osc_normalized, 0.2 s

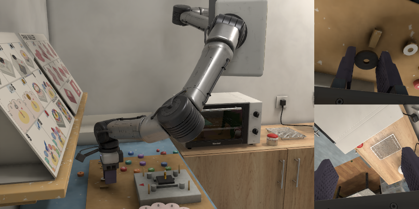R 48 -622 488, 0 0 -100, 0 -100 0, 94. L 418 377 55, 0 0 -100, 53 -85 0, 33. Base. Camera -22 1325 542, 26 -94 -21, -96 -27 -1

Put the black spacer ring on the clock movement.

[0.000, 0.000, 0.000, 0.000, 0.000, 0.000, -1.00, -0.235, -0.036, 0.108, 0.003, -0.005, 0.281, 0.51, 0.000, 0.000, 0.000]
